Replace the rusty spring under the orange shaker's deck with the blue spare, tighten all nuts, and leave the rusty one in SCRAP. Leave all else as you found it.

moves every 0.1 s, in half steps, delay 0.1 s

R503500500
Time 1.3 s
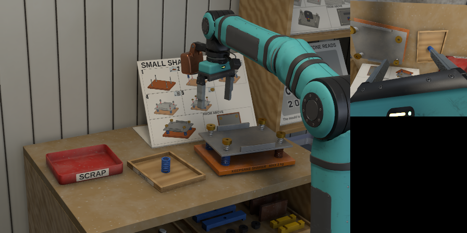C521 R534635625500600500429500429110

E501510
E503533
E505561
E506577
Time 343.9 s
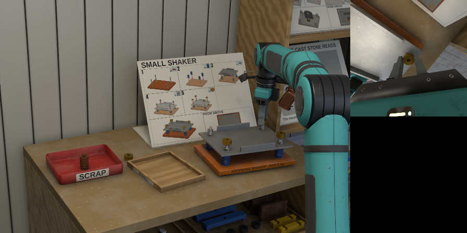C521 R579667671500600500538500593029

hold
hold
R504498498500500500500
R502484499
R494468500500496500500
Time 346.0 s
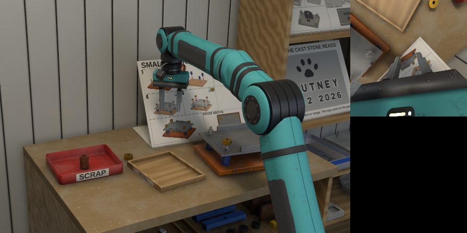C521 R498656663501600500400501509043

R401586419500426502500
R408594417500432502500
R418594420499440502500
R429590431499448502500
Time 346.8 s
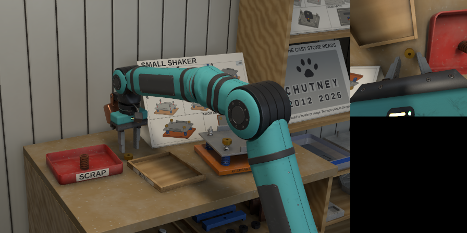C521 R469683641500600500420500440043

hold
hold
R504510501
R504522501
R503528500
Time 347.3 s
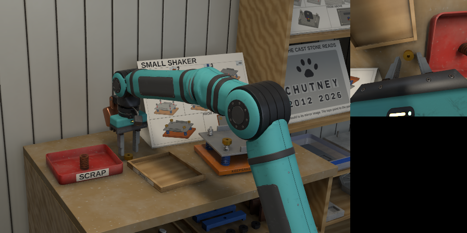C521 R469685641500600500420500440043

R503524500
R503514500
R503506500500500500460
R503502500500500500460
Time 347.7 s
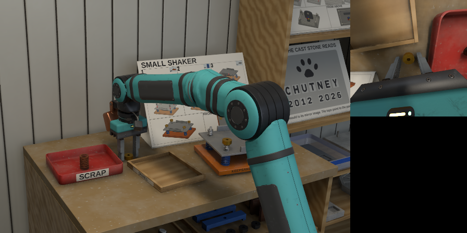C521 R469689641500600500420500440043

R503500500500500500468
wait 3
R504486501
R509470502500492500500
R532450507500466500500
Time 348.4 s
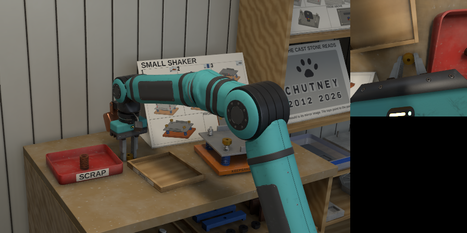C521 R469689641500600500420500440028

R561440512500434500500
R590436518500404500500
R603438521500388500500
R609440523500380500500
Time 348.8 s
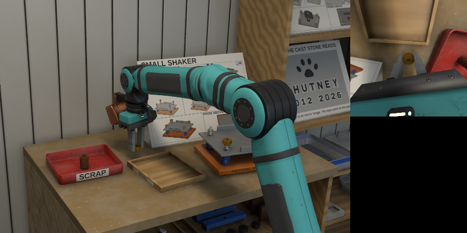C521 R477680642500600500442500418028

R610442523500378500500
R612446523500376500500
R612452523500376500500
R612460523500376500500
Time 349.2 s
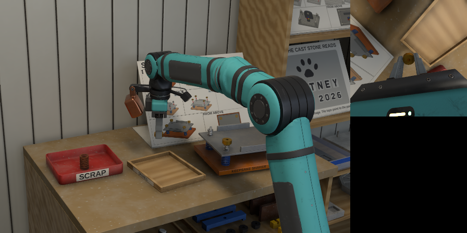C521 R495670646500600500510500400028

R612466522500376500500
R612472522501376498500
R613476523501376498500
R611476523501378499500
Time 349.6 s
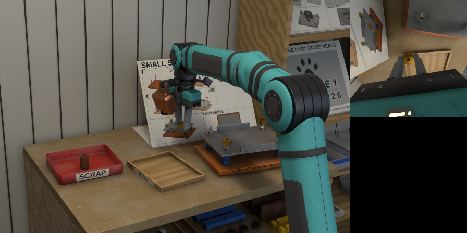C521 R514664650499600500574501432028

R603482521500386500500
R587492519499402498500
R560506514500434498500
R533514508500466498500
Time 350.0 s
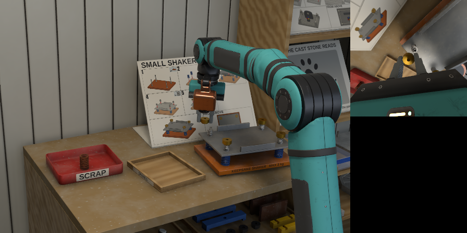C521 R531660653499600500600501494028

R512514502500488500500
hold
hold
hold
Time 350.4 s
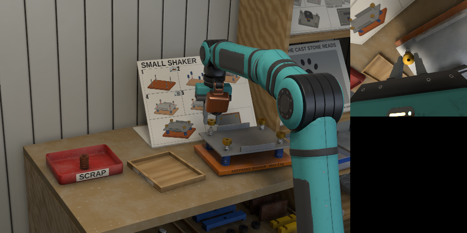C521 R535662654500600500600500509028

R502502500
R502506500
R502510500
R502514500
R502516500
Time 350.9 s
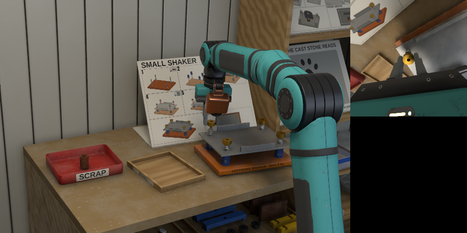C521 R535664654500600500600500509028

R502516500
hold
hold
hold
R502504498500544500500
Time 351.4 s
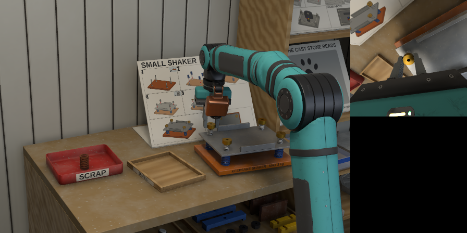C521 R535665655500600500600500509027

R502504498500590500500
R502504498500628500500
R502504500500638500500
R502504499500640500500
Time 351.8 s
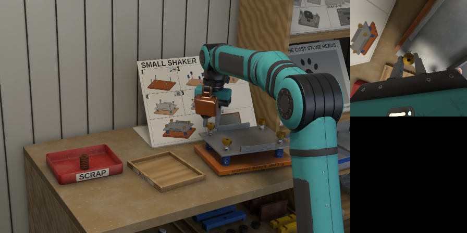C521 R535665655500600500592500460027

R502504499500640500500
R502504499500640500500
R501504498500640500500
R502504501500640500500
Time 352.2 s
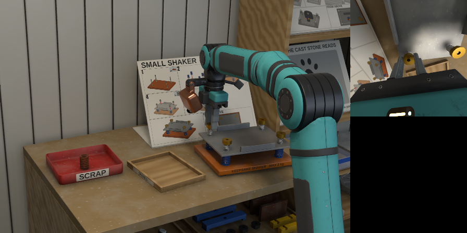C521 R535665654500600500534500406027

R502504500500638500500
R502502500500638500500
R500502500500640500500
R500502500500640500500
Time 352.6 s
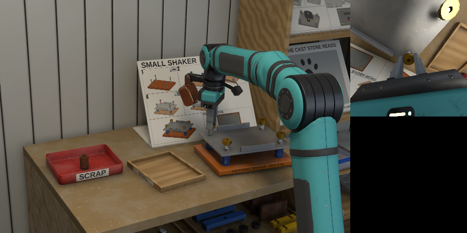C521 R535666654500600500455500411027

R501502502500640500500
R501502501500640500500
R502502501500640500500
R502502501500640500500
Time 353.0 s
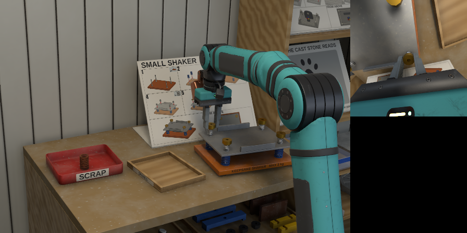C521 R535666654500600500404500472027

R502502502500640500500
R502502502500640500500
R502502502500640500500
R503502501500640500500
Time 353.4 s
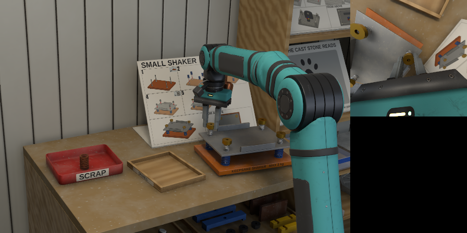C521 R535666654500600500414500550027

R503502500500638500500
R503502500500638500500
R503502502500638500500
R504502501500640500500
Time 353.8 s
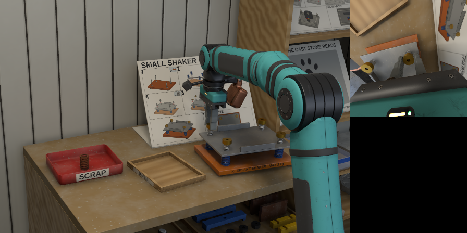C521 R534666654500600500477500597027

R504502501500640500500
R504502500500640500500
R504502499500640500500
R504502500498618501500
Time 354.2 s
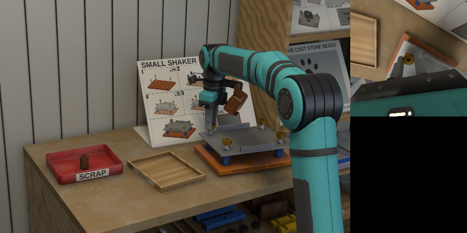C521 R534666654500600500556500583027

R504502499498576501500
hold
hold
hold
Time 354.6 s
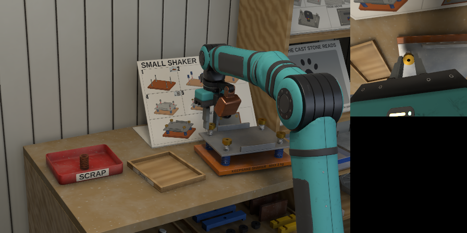C521 R535666655500600500585500552027

hold
R503502499500454500514
R503502499500410500500
R503502499500372500500
R503500500499362501500
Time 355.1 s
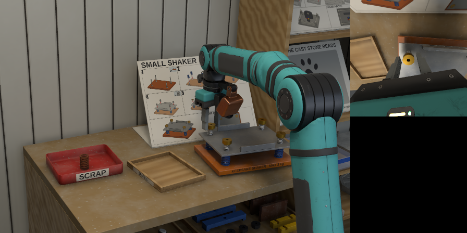C521 R535666654500600500573500568041

R503500500500362500500
R502500499500362500500
R502500500500362500500
R502500498500362500500
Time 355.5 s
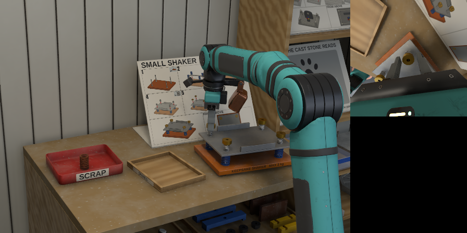C521 R535666654500600500501500600041

R504500501500362502500
R504500500501362503500
R503500499502360501500
R503500500500360500500
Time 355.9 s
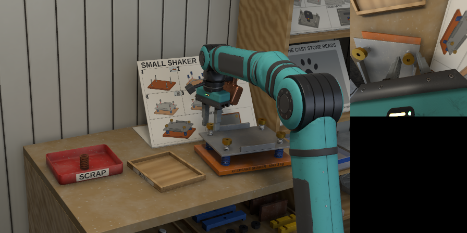C521 R535666654500600500428500570041

R502500499500362500500
R503500501500362500500
R504500499500362502500
R504500500500362502500
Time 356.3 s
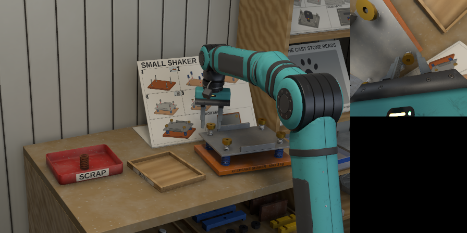C521 R534666654500600500400500495041

R504500501500362500500
R502500501500362500500
R503500500500362500500
R502500499500362500500
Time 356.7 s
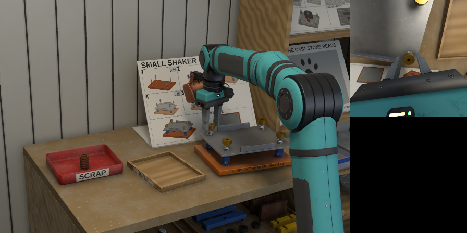C521 R535666654500600500435500424041

R503500501501362502500
R503500501501362502500
R504500500498362502500
R504500500500362500500
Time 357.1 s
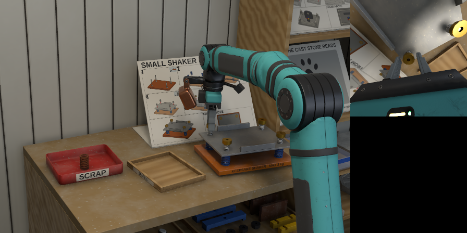C521 R534666654500600500511501401041

R503502499500362500500
R503500499500362500500
R503500500500362500500
R503500500500362500500
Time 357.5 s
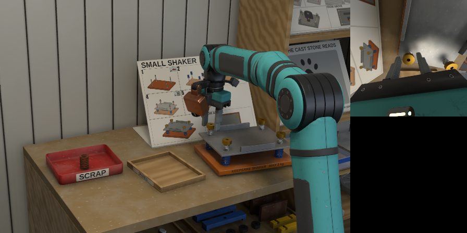C521 R535666654500600500580500440041

R503500501500382500500
R502500500500424500500
R502500500500486500460
R504502500500554500500
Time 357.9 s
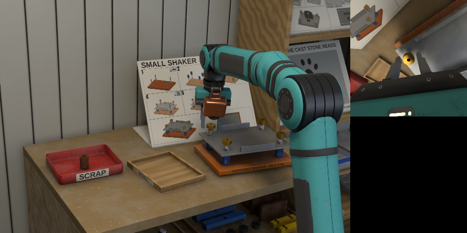C521 R535666654500600500600500506041

R504502500500604500500
R502502500500632500500
R502502500500638500500
R502502499500640500500
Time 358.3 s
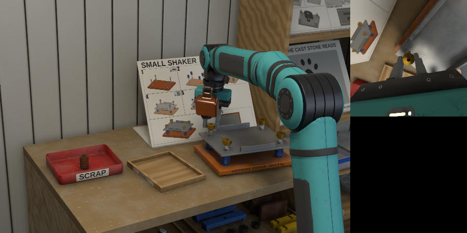C521 R535666654500600500593500462029

R503502501500638500500
R503502500500638500500
R503502499500638500500
R502502501500638500500
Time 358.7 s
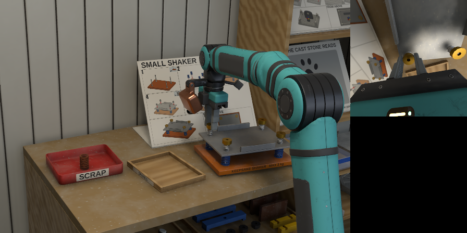C521 R535666654500600500536500407029

R502502500500638502500
R502502500500638502500
R502502500500640500500
R503502501500640500500
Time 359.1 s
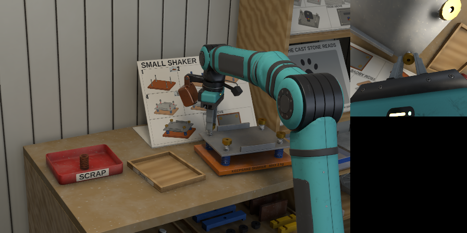C521 R535666654500600500457500410029

R503502500498638501500
R503502500499638502500
R502502501500638500500
R502502501500638500500
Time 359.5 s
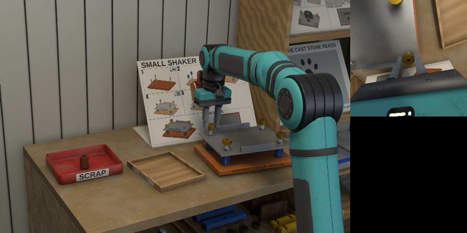C521 R535666654500600500405500470029

R502502500500638500500
R502502500500638500500
R502502499500640500500
R503502501500638500500
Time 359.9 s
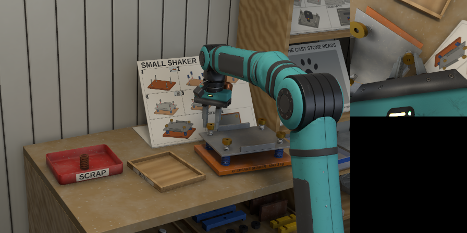C521 R535666654500600500413500549029

R503502500500638500500
R503502500500638500500
R502502501500640500500
R502502500500638500500
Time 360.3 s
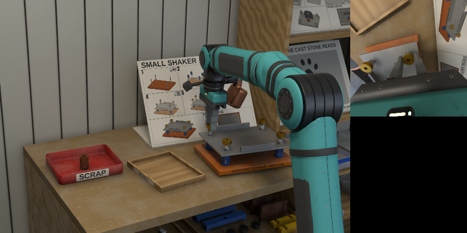C521 R535666654500600500476500597029

R502502500500638500500
R502502500500638500500
R503502501500636500500
R503502501500602500500
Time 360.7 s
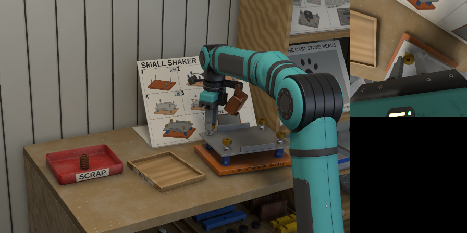C521 R535666654500600500554500584029

R503502500500558500500
hold
hold
hold
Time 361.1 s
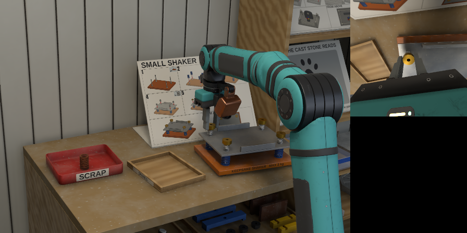C521 R535666654500600500586500552029

R503502499500454500513
R503502499500408500500
R503500499500372500500
R503498500500362500500
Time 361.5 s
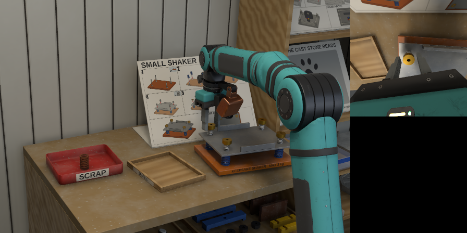C521 R535666654500600500573500568042

R503498500501362502500
R503500501501362502500
R502502500500362500500
R504500500500362500500
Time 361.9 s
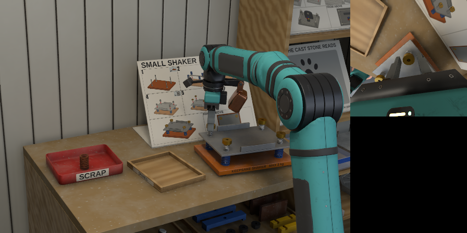C521 R535666654500600500501500600042

R502500500500362500500
R504500500502362501500
R503500499502362501500
R503500500501362501500
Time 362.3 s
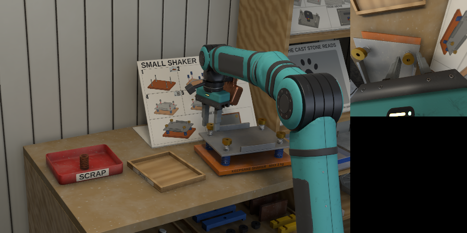C521 R535666654500600500428500570042

R503500501500362500500
R503502501500362500500
R504500499500360500500
R502500500500362500500
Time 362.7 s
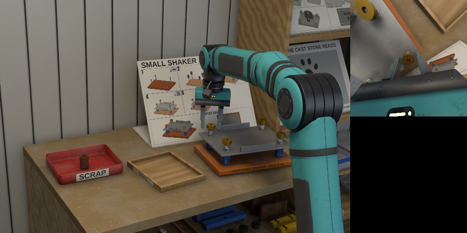C521 R535666654500600500400500495042

R502500499500362502500
R503500499499362502500
R503500500499362502500
R503500500500362500500
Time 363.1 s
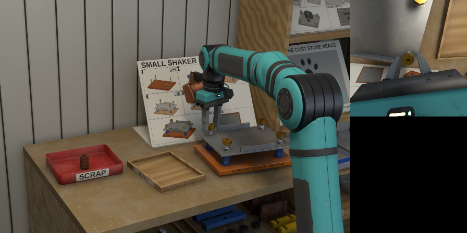C521 R534666654500600500435500424042

R503500501500362500500
R504500501500362500500
R504500500500362500500
R504500500500362502500
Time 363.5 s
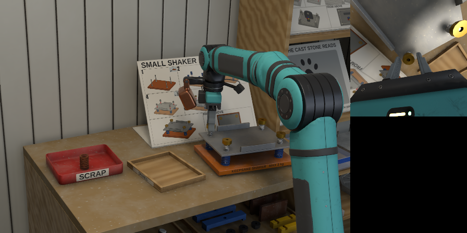C521 R535666654500600500511500401042

R502500501499362502500
R502500501500362500500
R503502500500362500500
R503502500500360500500
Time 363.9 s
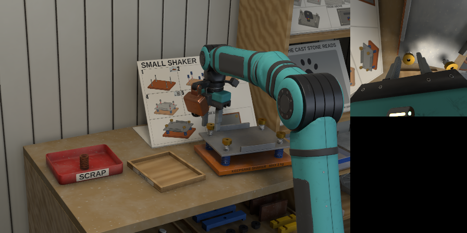C521 R535666654500600500580500439042

R504500500500382500500
R502500501500424500500
R502500500500488500460
R502500500500554500500
